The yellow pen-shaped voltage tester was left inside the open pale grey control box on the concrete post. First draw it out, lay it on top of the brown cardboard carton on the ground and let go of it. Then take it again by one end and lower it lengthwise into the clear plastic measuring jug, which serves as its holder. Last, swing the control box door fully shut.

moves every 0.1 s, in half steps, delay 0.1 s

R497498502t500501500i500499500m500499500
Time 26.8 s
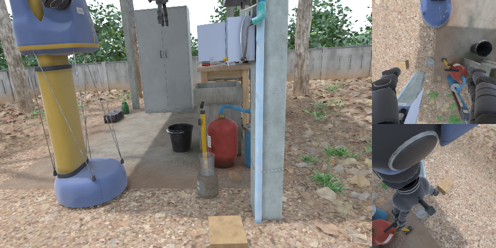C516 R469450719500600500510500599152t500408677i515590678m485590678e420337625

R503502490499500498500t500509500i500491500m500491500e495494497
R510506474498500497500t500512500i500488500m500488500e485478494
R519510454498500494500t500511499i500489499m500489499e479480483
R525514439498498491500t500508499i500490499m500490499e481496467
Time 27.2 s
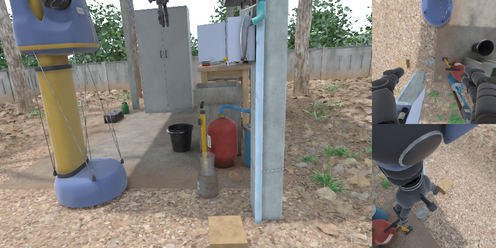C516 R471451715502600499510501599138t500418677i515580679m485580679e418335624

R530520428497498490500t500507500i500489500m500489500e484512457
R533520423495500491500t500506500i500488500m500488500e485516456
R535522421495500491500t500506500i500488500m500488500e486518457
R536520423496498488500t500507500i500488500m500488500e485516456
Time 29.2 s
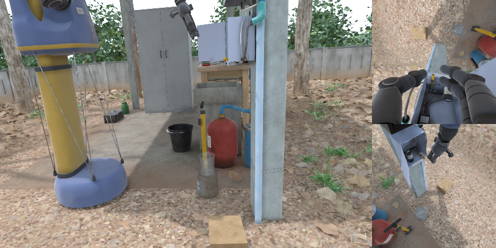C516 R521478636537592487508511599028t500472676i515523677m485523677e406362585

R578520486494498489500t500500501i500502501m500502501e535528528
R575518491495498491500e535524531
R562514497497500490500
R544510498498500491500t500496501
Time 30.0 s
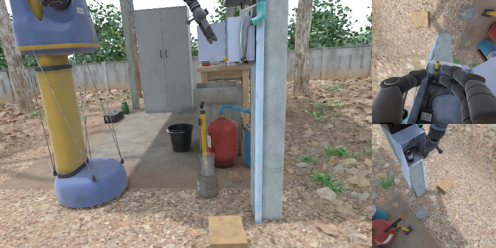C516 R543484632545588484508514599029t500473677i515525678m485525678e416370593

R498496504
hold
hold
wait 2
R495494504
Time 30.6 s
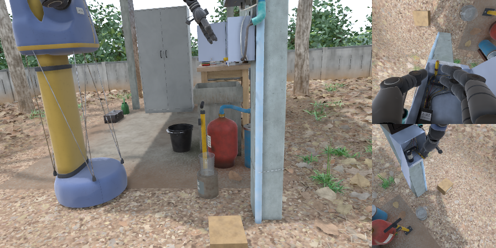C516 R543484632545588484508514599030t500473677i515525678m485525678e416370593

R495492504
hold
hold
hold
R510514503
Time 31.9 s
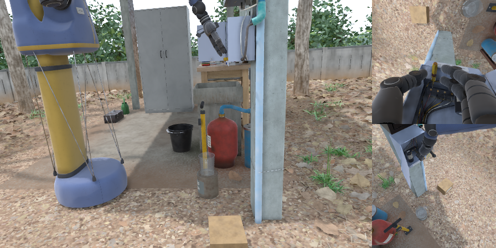C516 R557503632545588484508514599030t500473677i515525678m485525678e426386602

R518530496
R512522496
R509518498
R504510502
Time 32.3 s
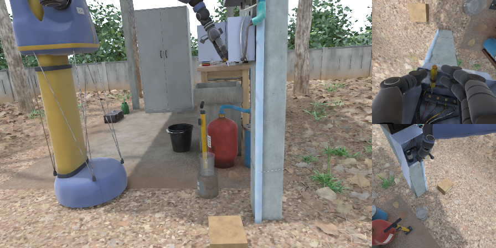C516 R561511631545588484508514599030t500473677i515525678m485525678e428393606

R501504502
hold
R500502503500498500500
Rm500502501
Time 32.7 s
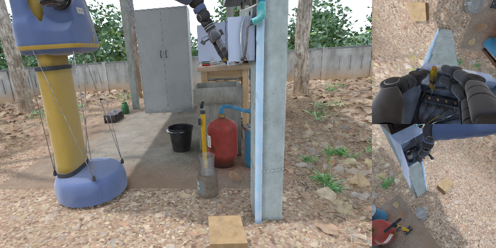C516 R562512631545588484509514599029t500473676i515525678m485524678e429394606

hold
Rt500503501i500495500m500497501
Rt500504501m500496501
Rt500505500i500494500m500496500
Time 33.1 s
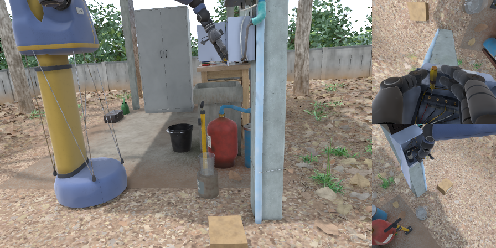C516 R562512631545588484508514599027t500473677i515523678m485523678e429394606

R500504503t500506500i500494500m500494500
Rt500506500i500494500m500494500
Rt500506500i500494500m500495500
Rt500507500i500494500m500494500
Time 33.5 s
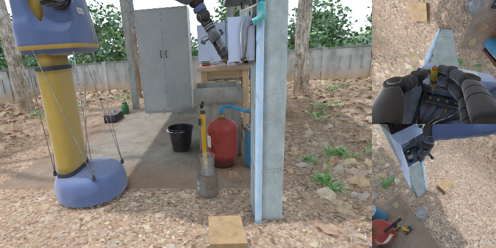C516 R562512630545588483508515599018t500476678i515516678m485517678e429394607

Rt500508499i500494500m500494500
Rt500508499i500494500m500494500
Rt500505498i500498499m500498499
Rt500516494i500491496m500491496
Rt500527488i500484492m500483492
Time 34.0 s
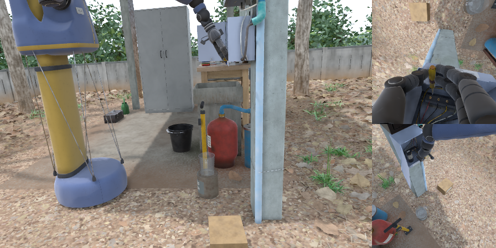C516 R562512630545588483508515599012t500477678i515511679m485512679e429394607

Rt500534483i500478489m500478489
Ri500478489
R498504507
R483500508
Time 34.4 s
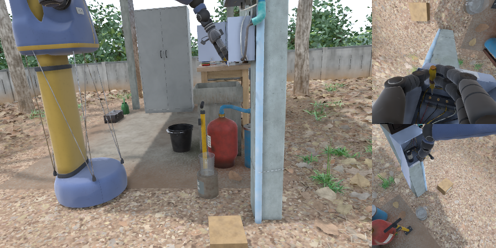C516 R562512630545588483508515599008t500480676i515511678m485511678e429394607

R463496509i500477488e486494476
R442492508e474486462
R425490509e467486452
R412488511e466486451
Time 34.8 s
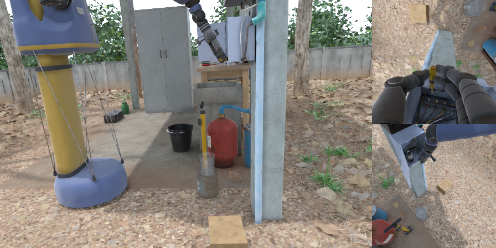C516 R554512632546587484508514599008t500480676i515511678m485511678e426391601

R405488512e462486449
R402492512e459490448
R403492510e459490451
R408492512e465492459
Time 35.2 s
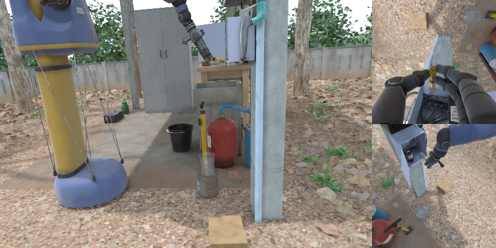C516 R534510633546587484508514599007t500481676i515511678m485511678e416387589

R415492512e466492463
R436494510
R458494505
R478496505t500528486i500478489m500480490
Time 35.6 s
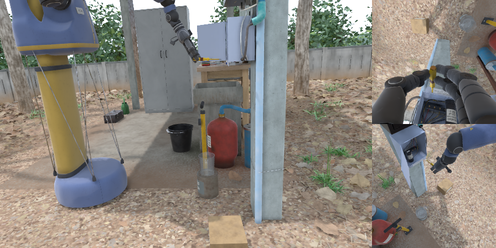C516 R518509635546587484508514599007t500481676i515511678m485511678e409384581

R488498504t500523490i500482492m500484493
Rt500522491i500483492m500485493
hold
hold
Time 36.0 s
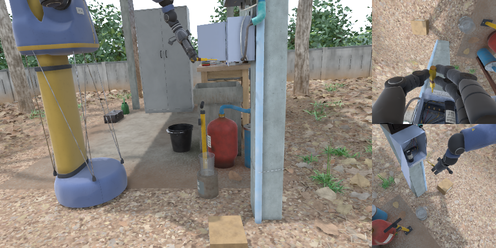C516 R516509635546588484508514599008t500480677i515511678m485511677e407384580

R498498501
R498504501e501512502
R497514502e500520500
R497524502e503536500
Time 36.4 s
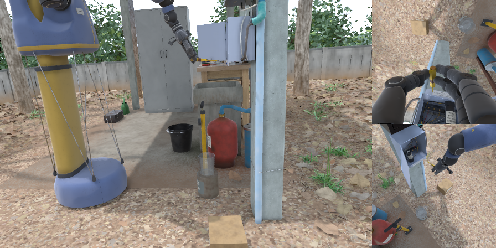C516 R516511635545588484508514599008t500480677i515511678m485510677e407384580

R498530501e502542499
R498542501e503548500
R498542501e503548500
R498538504e503546500
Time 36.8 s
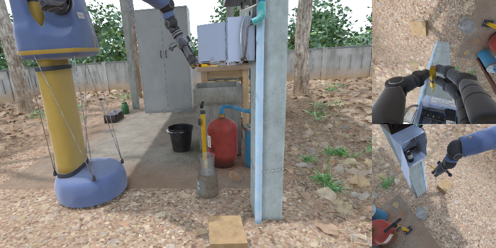C516 R516519635545588484508514599008t500480677i515511678m485510677e408392580

R498530504e501540502
R498534504e501544502
R497538502e500548500
R498542501e503554500
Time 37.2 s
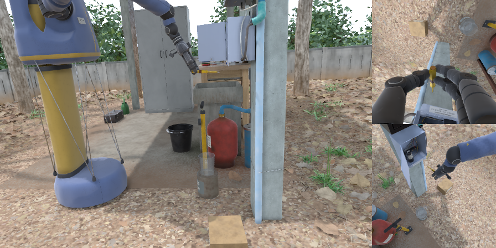C516 R516528635545588484508514599008t500480677i515511678m485510677e408400580

R498538501e503550500
R498536501e500544500
R497536502e500546500
R497540502e500550500
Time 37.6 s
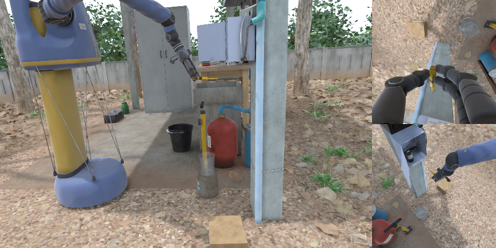C516 R516537635545588484508514599008t500480677i515511678m485510677e408409580

R498542501e503552500
R500536503e503546500
R498528504e501538502
R497534502e500544500
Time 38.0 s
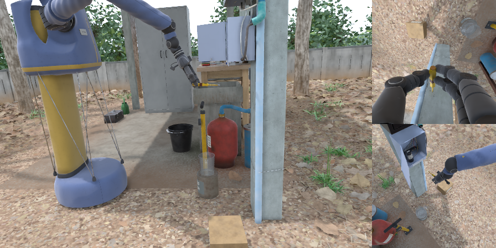C516 R516546635545588484508514599008t500480677i515511678m485510677e408419580

R498540501e500552500
R498544501e503554500
R498538501e503546500
R497530502e500538500
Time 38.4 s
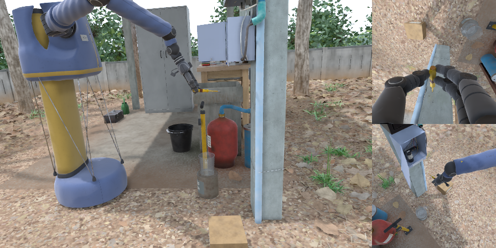C516 R516555635545588484508514599008t500480677i515511678m485510677e408428580

R498530504e500542500
R498538504e501550502
R498542501e503552500
R500536500e500544500
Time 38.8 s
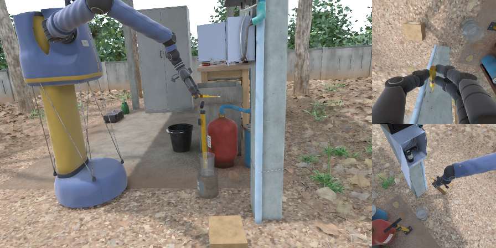C516 R516563635545588484508514599008t500480677i515511678m485510677e408436580

R498534501e500544500
R497530502i500482491m500486494e500544500
R497524502e500538500
R498512501e499524498
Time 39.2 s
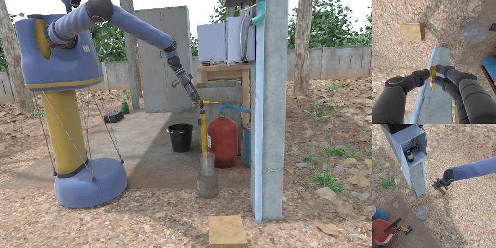C516 R516571635545588484508514599008t500480677i515510678m485510677e408444580

R498504501
hold
hold
hold
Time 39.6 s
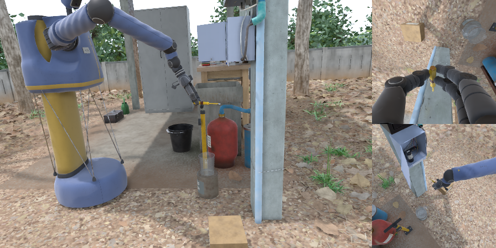C516 R516572635545588484508514599008t500480677i515510678m485510677e407447580

R498500501
R498506501e503516500
R498514501e501524502
R498524501e500534500
R498532501e500542500
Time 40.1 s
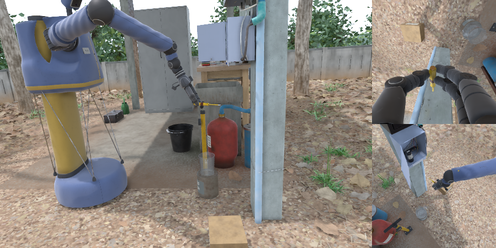C516 R516574635545588484508514599008t500480677i515510678m485510677e407449580

R498538501e503548500
R497548502e503554500
R500550503e503556500
R498550501e503556500
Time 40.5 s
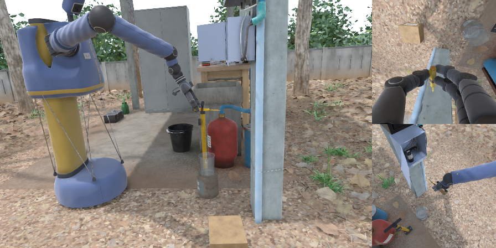C516 R516583635545588484508514599008t500480677i515510678m485510677e408458580

R498542501e503550500
R497532502e500542500
R498534504e501546502
R500540503e501552502
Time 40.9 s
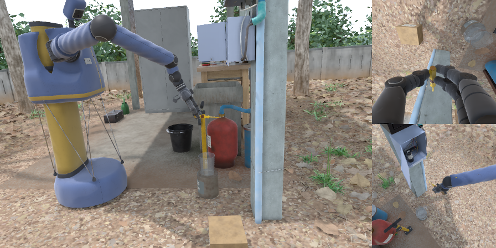C516 R516593635545588484508514599008t500480677i515510678m485510677e408467580

R500544500e503552500
R498534501e500544500
R498534501e500544500
R498538501e500550500
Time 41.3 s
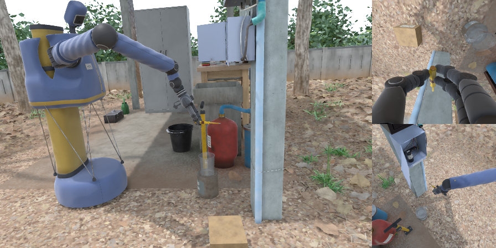C516 R516603635545588484508514599008t500480677i515510678m485510677e408476580

R498542501e503552500
R498538501e503546500
R498532501e501540502
R500532503e501544502
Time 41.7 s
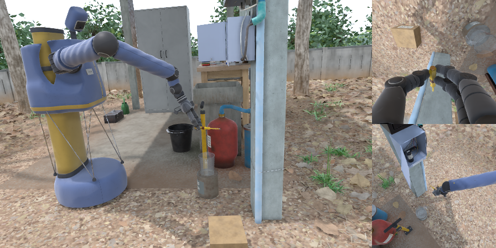C516 R516612635545588484508514599008t500480677i515510678m485510677e408486580

R500538503e501550502
R498544501e500552500
R498546501e502554499
R498536501e500544500
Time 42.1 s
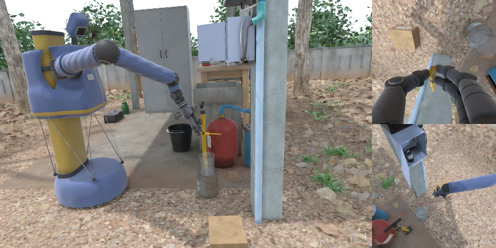C516 R516621635545588484508514599008t500480677i515510678m485510677e408495580

R498536501e501544502
R498538501e500550500
R498540501e500550500
R498530501e500544500
